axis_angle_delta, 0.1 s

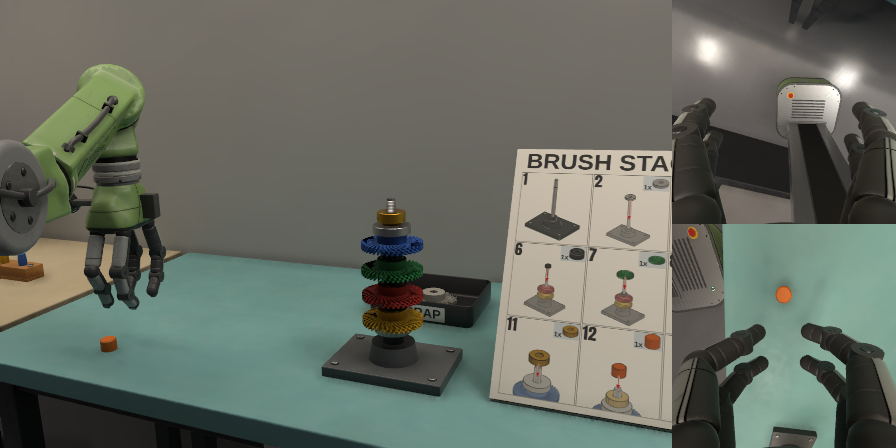R 545 -179 87, -1 0 -100, 99 -12 -1, 33, tips 19 -25 146, 18 24 146, -18 24 147, -18 -25 147. L 345 178 166, 0 0 -100, 0 -100 0, 126, tips 18 74 147, 18 -74 147, -18 -74 147, -18 74 147. Base. Camera -233 -551 360, 97 11 -23, 11 -99 -4

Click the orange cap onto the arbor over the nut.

right position: 0.4 2.2 -2.8; rotation: 0.12 -0.08 0.99 4.5; gripper: 3.3; thumb: 0.0 0.0 0.0; index: 0.0 0.0 0.0; middle: 0.0 0.0 0.0; ring: 0.0 0.0 0.0
left position: 0.0 0.0 0.0
base: 0.0 0.0 0.0
